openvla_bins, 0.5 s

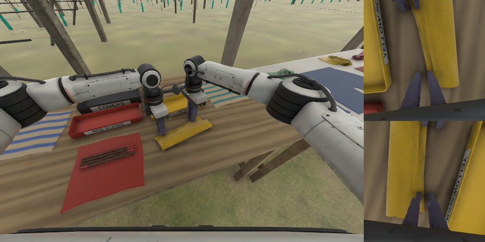R 51 -16 617, 3 69 72, -48 -63 62, 18. L -92 44 556, 3 70 71, 48 61 -63, 17. Base. Head 0 49. Camera 471, 0 -66 -75

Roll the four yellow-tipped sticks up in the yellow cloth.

122 121 134 134 124 130 35 121 121 140 138 123 132 34 128 128 128 128 128
